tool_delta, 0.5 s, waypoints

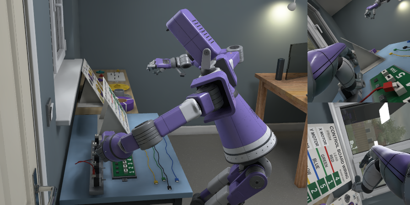R -7 506 2055, -70 59 40, -70 -48 -52, 13, tips 17 27 106, 17 67 108, 7 43 75, -10 40 66. L -187 765 1580, -4 71 70, 4 70 -71, 13, tips 17 -27 107, 18 -67 108, 7 -44 74, -10 -40 66. Base. Camera 843, 1 32 95, 100 -3 0

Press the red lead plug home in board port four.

R500500500500500500501t500500500i500500500m500500500r500500499 L515527495454548488499t500500500m500500500r500500500 B500500500
